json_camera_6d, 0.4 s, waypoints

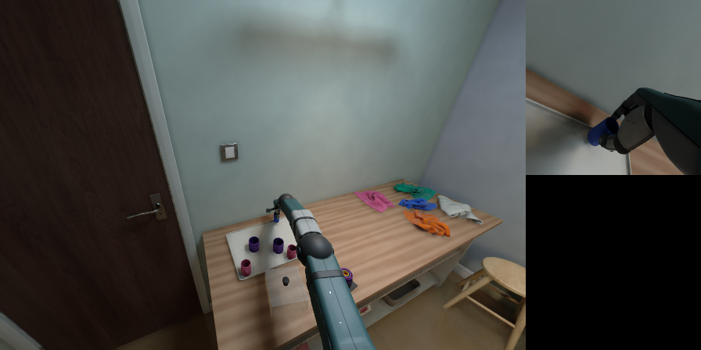R 83 234 1047, -1 83 56, -10 -56 82, 17, tips 15 25 124, 15 69 125, 7 44 69. Base. Camera 1530, 0 -90 -44
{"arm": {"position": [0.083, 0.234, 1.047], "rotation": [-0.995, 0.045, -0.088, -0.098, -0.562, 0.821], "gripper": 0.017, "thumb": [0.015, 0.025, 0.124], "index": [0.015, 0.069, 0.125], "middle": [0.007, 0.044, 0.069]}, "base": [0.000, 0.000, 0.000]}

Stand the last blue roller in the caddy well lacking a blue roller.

{"arm": {"position": [0.109, 0.194, 0.988], "rotation": [-0.998, 0.031, -0.057, -0.065, -0.564, 0.823], "gripper": 0.002, "thumb": [0.015, 0.035, 0.122], "index": [0.016, 0.059, 0.123], "middle": [0.007, 0.044, 0.065]}, "base": [0.000, 0.000, 0.000]}
